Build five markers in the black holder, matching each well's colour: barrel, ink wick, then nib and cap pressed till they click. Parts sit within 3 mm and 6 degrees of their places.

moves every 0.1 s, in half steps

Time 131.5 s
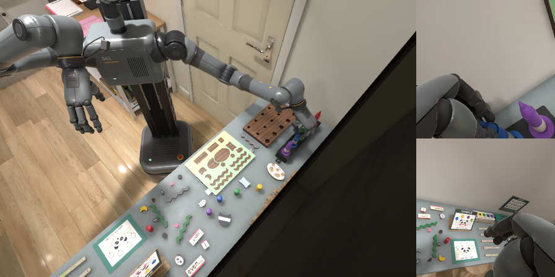C558 R416626351500600501508501400096t517487622i529606623m506607625r482607621e331608389 L599708382501600499427502568006t517464623i525441625m506443624r486457556e523690460

hold
hold
hold
hold
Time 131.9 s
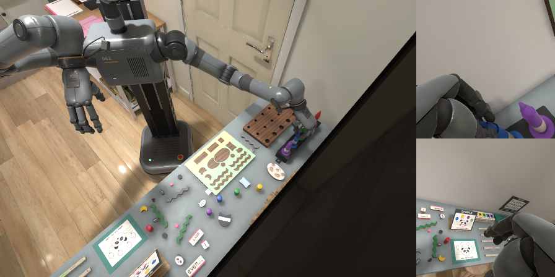C558 R416627351500600501508501400096t517487622i529606623m506607625r482607621e331608389 L599709382501600499427501568006t517464623i525441625m506443624r486457556e523690460

L498506501
L500512500t501489497i499507498m500506498
L500512500t500496499i500502499m500502499
L500508500t500501500i500499500m500499500
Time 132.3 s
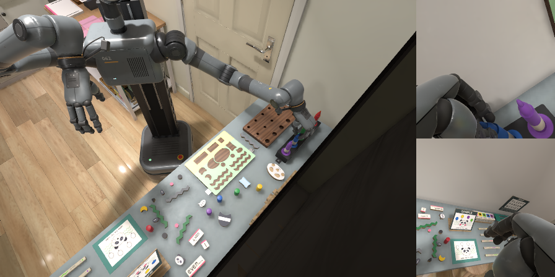C558 R416627351500600501508501400096t517487622i529606623m506607625r482607621e331608389 L599711382501600499427501568007t517465624i525440625m506442625r486457556e522690460

Li500498500
Lt500501500i500498500m500498500
Lt500502500i500498500m500497500
Lt500506500i501494500m500494500r500501502
